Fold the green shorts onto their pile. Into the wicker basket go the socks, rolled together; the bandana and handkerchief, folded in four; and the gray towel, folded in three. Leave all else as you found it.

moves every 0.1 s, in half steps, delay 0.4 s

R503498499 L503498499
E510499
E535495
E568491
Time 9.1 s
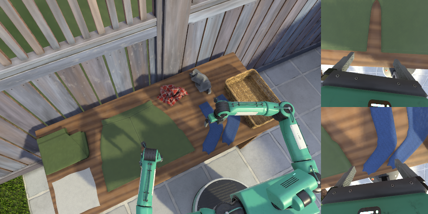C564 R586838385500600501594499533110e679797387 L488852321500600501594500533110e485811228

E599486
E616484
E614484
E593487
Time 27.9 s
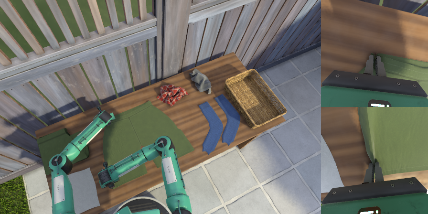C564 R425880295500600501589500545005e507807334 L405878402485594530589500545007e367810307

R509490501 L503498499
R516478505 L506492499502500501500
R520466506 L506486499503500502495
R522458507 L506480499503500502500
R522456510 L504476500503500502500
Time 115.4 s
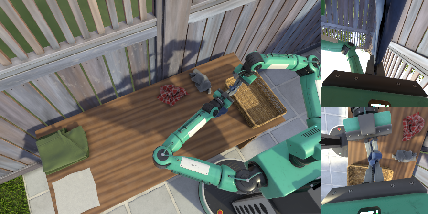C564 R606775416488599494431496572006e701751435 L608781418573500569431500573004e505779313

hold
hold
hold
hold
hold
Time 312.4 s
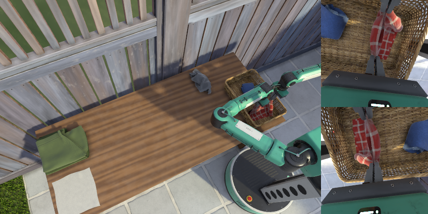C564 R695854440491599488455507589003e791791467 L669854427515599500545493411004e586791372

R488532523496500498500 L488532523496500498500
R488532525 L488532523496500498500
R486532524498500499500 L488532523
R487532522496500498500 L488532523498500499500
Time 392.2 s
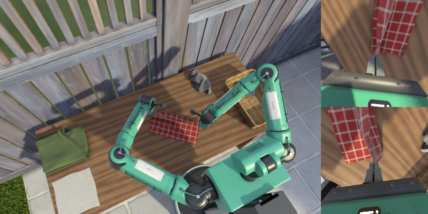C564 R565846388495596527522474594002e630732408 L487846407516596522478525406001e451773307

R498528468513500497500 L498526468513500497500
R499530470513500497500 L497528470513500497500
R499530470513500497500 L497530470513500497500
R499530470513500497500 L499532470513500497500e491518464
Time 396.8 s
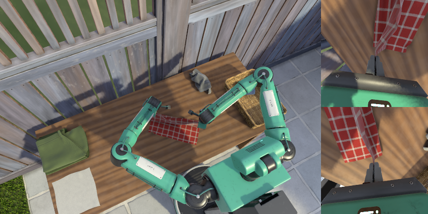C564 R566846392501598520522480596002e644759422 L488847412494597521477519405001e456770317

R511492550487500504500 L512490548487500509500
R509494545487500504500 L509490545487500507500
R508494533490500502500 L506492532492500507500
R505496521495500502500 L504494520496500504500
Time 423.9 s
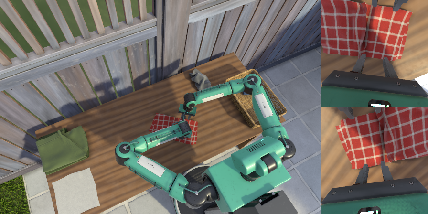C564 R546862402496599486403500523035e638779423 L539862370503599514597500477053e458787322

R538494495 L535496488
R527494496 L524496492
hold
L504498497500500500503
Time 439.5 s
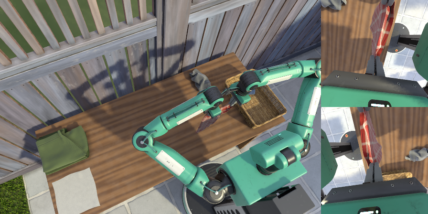C564 R597772388488599494455500589002e692726414 L568772372512599506545500411003e482751328

B492428500
B492428501
B492428501
B492429500
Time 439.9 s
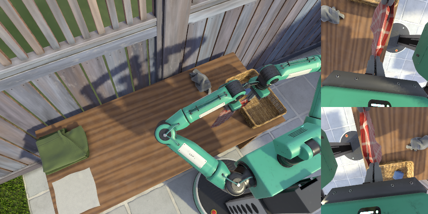C564 R627772398488599494455500589002e724726425 L598772383512599506545500411003e515751339

B491431500
B492434500
B493438501
B493443500
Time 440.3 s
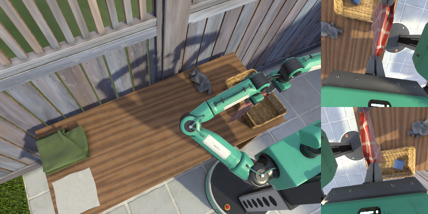C564 R656772409488599494455500589002e753726436 L626772394512599506546500411003e543751350

B494448500
B495454500
B496461501
B496469500
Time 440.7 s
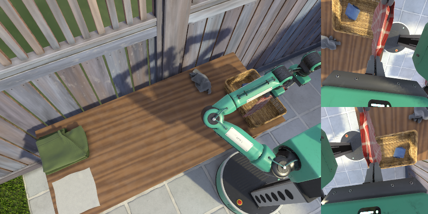C564 R679772417488599494455500589002e772726443 L649772402512599506546500411003e563751357

R496498495501500498500 B497476500
B498484500
B499492500
hold
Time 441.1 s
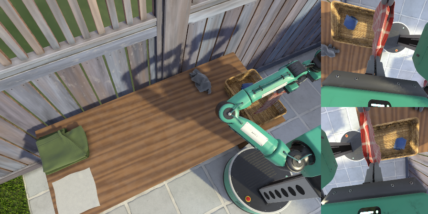C564 R698772424488599493455500589002e794726451 L668772409512599506546500411003e585751365

hold
hold
hold
hold
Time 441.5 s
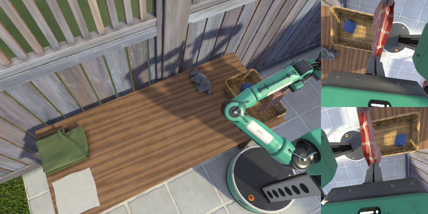C564 R702772426488599494455500589002e798726453 L672772410512599506546500411003e589751366

hold
hold
hold
hold
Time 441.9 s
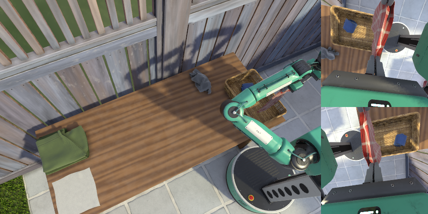C564 R701772425488599494455500589002e798726453 L672772410512599506546500411003e589751366

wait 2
R505506494 L505506494
R510516489 L509516491
R514526485 L515526488
R518532482 L521532486
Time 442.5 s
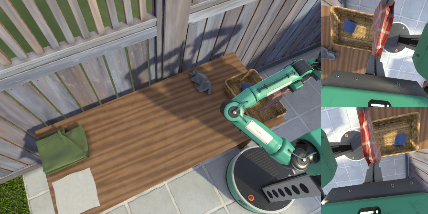C564 R701772425488599494455500589002e798726453 L672772410512599506546500411003e589751366

R521536481 L523536485500502500500
R521538481499502502500 L522536484
R517540484e513512505 L518538487
R514540489 L514540489501500498500
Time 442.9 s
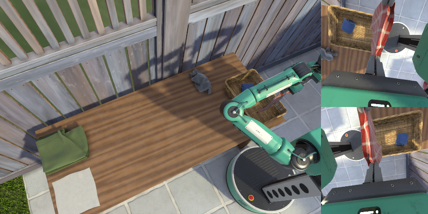C564 R704777423488599494455500589002e800728454 L675778408512599506546500411003e589753367

R511542492 L511542492
R505542494 L507542495
R504544497 L503544499
R501540503 L501542503
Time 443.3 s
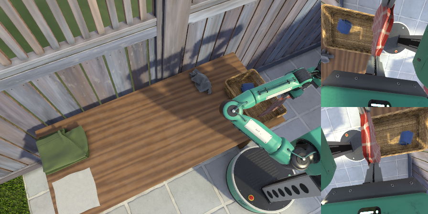C564 R708786420487599494456500590002e803731455 L679786406512599506545500411003e589757369

R496538512e495516509 L495538511
R489534521 L490532520e495518497
R486528527 L486530527
R485526530 L484526532
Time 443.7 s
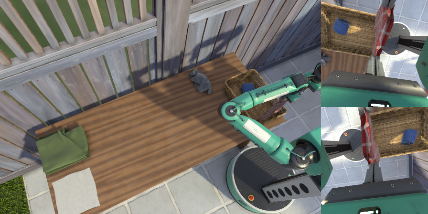C564 R708795420488599494455500590002e802734456 L679795406513599506545500411003e588761370

R484524532 L483524534
R484524532 L484522532
R482524531 L484524532
R483524529 L483526529
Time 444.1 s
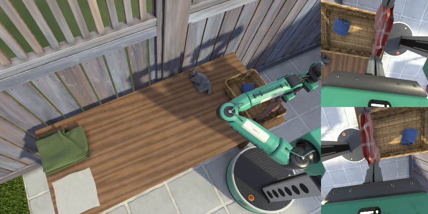C564 R706802426488599494455500590002e801738459 L676803412513599506545500411003e587766370

R485526530e488516510 L483528529
R486530529e488516510 L486528529
R486530529e488518510 L486530527
R486530529e488520510 L486532527
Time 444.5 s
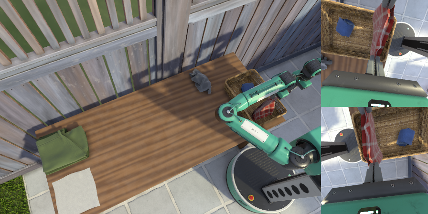C564 R702808433488599494455500590002e798742462 L673808419512599506545500411003e587770370

R486530529e488518510 L486530529
R486530529 L486530529
R486530527 L486530527
R486530527 L486532527
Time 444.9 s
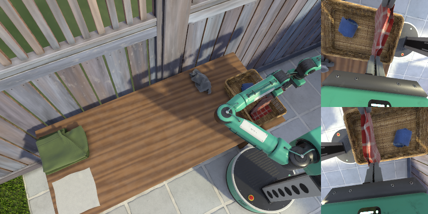C564 R699815440488599493455500590002e796746463 L669815425512599506545500411003e587775371

R485530526 L486530529
R485530526 L486530527
R486532527 L486530527
R486532527 L486532527
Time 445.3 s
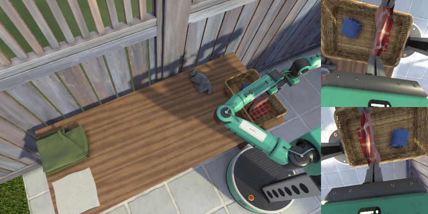C564 R695822446488599494455500589002e793750465 L666822432512599506545500411003e587779371

R486532527 L488532528
R486532529e481518506 L488532528
R486532529e486518506 L486530527
R486530527e486520506 L485530526
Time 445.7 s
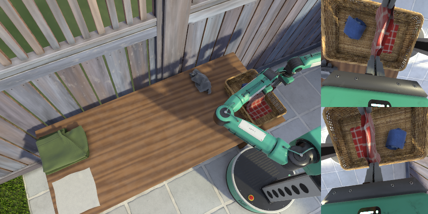C564 R692829453488599494455500590002e790754467 L663829438512599506545500411003e588783372

R487530525e486520506 L486532527
R486532527e481522506 L486532527
R486532527e481524506 L486530527
R486530527e484524505 L487530525
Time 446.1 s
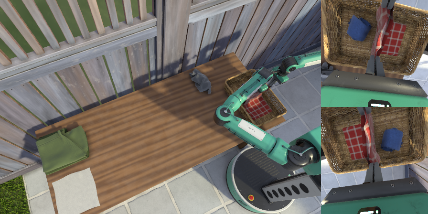C564 R689836459488599494455500589002e787758468 L660836444512599506545500411003e589786374

R489524521e487522504 L490524520
R493516514e487514503 L493516514
R497506505e493504501 L496506507
R500500500
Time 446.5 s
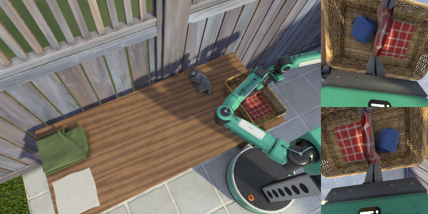C564 R686843465488599494455500589002e783762469 L657843450512599506545500411003e590790376

hold
hold
R501498498499500502500
hold
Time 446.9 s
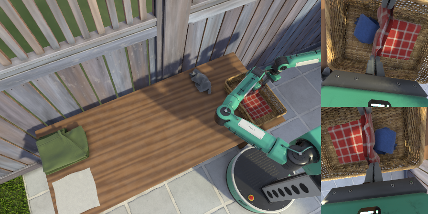C564 R685845467488599494455500589002e782764470 L656845453512599506545500411003e591791376

hold
R502500492 L502500492
R505500485 L505500485
R510502476 L510502476
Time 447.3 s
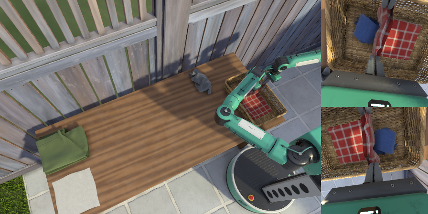C564 R685845467487599494455500589002e782764470 L656845453512599506545500411003e591791376

R513502471502500501500 L514502469e495500493
R515504465 L515506465502502501500e492500489
R519506463502500501500 L518506464e492502489
R519508463504500502500 L518508464504500502500
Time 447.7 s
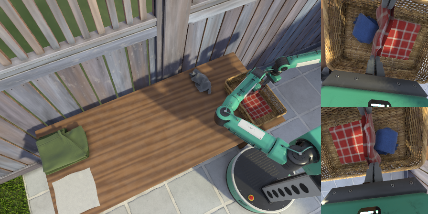C564 R686846465487599493455500589002e782764470 L657845451512599507545500411003e591791376

R518508464504500502500 L516508463504500502500
R518510464504500502500 L516512463504500502500
R517514466 L517514466
R517518466504500502500e500502500 L519518467504500502500
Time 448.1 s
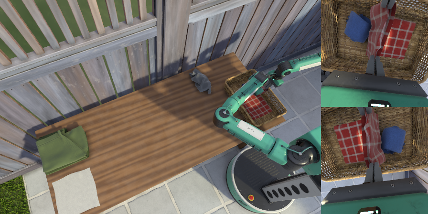C564 R689847458486599495455498589002e786763469 L660847443511599508545502411003e588791373

R516520468 L516518468
R515520467504500502500 L514520469504500502500
R515522470504500502500 L513524471504500502500
R514524473504500502500 L514526473504500502500
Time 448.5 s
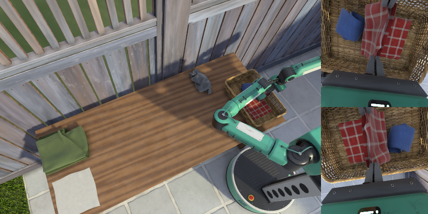C564 R692850452485599497455496589002e787764469 L663850437510599510545504411003e587793371

R513528475504500502500 L515526474504500502500
R513530475504500502500 L513528475504502502500
R513530475 L513530475504502502500
R512530477504500502500e490514502 L512530477
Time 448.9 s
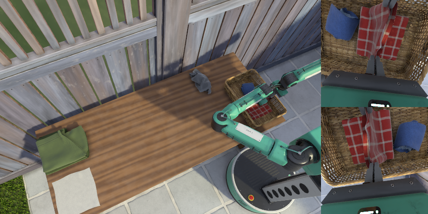C564 R696856445484599500455492589002e787765470 L667856430509599513545508411003e586796369

R511532479 L511532479502500501500
R510532480 L510534480502500501500e502518496
R509532482502500501500 L509534482504500502500e502516496
R509534482 L508534484e504518497
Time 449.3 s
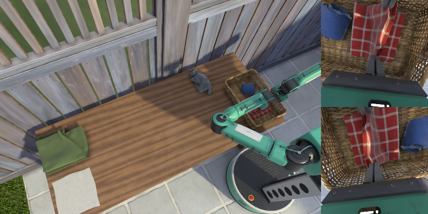C564 R698863440482598503455490589002e786769470 L669862425508599515544510411003e587800367

R508532484 L507532486e504518497
R505522489 L505522489
R504514493 L505514491
L503506495
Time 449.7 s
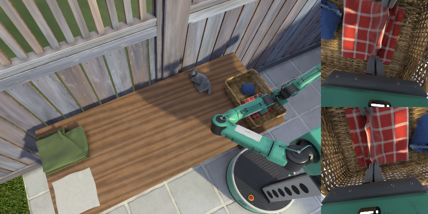C564 R700870436482598504455488589002e784773471 L671870422507598517544512411003e587804367

hold
hold
R503498495500500500510 L502498496500500500510
R505498491500500500517 L504498493500500500516
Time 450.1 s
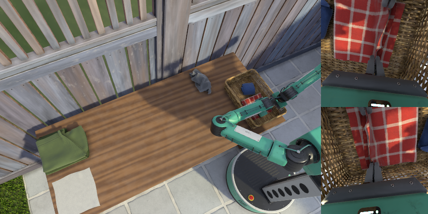C564 R701874435482598504455488589002e784776471 L672874420507598517544512411003e588806366

R505498489 L505498489
R505498489502502501510 L506498488500500500510
R506498488 L506498488
R506498488500500500510 L506498488500500500510
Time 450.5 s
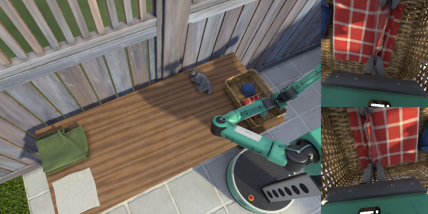C564 R701874434482598504455488589019e784776471 L672874420507598517544512411019e588806366

R506498488 L506498488
R505498489 L505498489
R504498493 L504498493
hold
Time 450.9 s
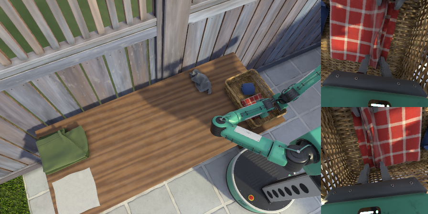C564 R702874432482598504456488589039e784777471 L673873417507598517544512411039e588807366

hold
hold
R501490498 L501490498
R501478498 L501478498
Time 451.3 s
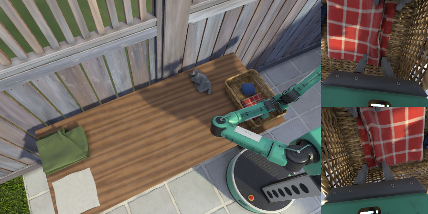C564 R703874431482598504455488589039e784777471 L674873416507598517544512411039e588807366

R501460498 L499460497
R501448498 L499448497
R501438498e513456496 L499438497
R504438502e511450492 L496436498
R506438505498500499500e524454492 L488438496498500499500
R509440509496500498500 L479440496496500498500
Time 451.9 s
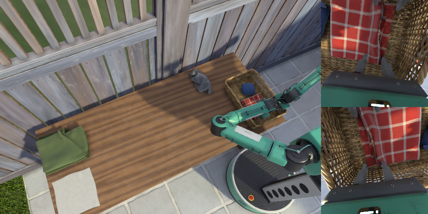C564 R703868431482598504456488589039e786772471 L674868416507598517544512411039e587803366

R514442516495500497500 L473442495496500498500
R517442520496500495500 L467442494495500497500
R519446521496500495500 L463446493495500497500e477462466
R517446520495500497500 L462446492495498497500
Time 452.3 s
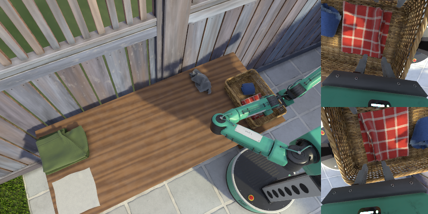C564 R704855432482598503456489589039e791763469 L672855416508598516544511411039e584796365

R516446522495500497500 L463444493493498496500
R519448521495500497500 L465448494493500496500
R517448520495498497500 L465448494495500497500
R516454517495500497500 L470452494495500497500
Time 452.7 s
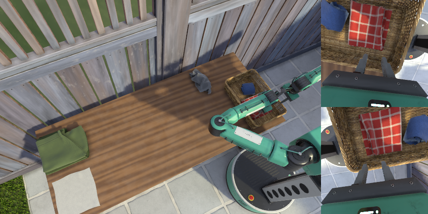C564 R707844435484599500455493589039e797758467 L666844415509599513544508411039e581791360

R512464513496500498500 L476464494
R510476507497500496500 L484478496
R504488505 L493488496
hold
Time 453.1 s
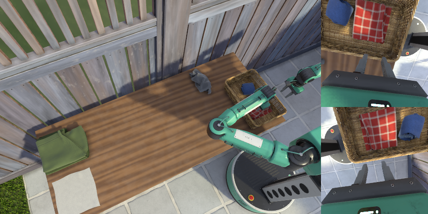C564 R711832441486599495455498589039e807754464 L657832414512599508545502411039e577783352

L501498498497500501500
hold
L501500498500500500500
hold
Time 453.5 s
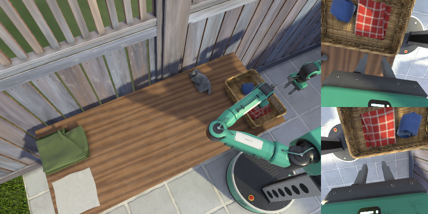C564 R712828442488599493455501589039e808753463 L654828413513599507545501411039e576782350

B500502500
B500505500
L501498498 B500509500
B500513500
